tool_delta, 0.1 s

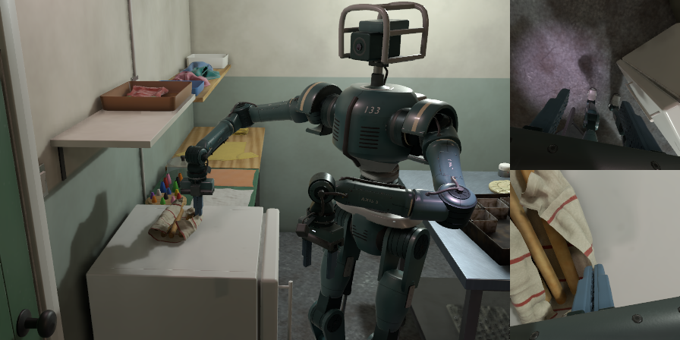R -200 700 1623, 0 100 0, 100 0 -9, 2. L 156 617 1088, 0 100 0, -65 0 76, 67. Base. Camera 773, 0 32 95, 100 0 0

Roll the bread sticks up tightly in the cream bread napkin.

R500500500500500500499 B500500500
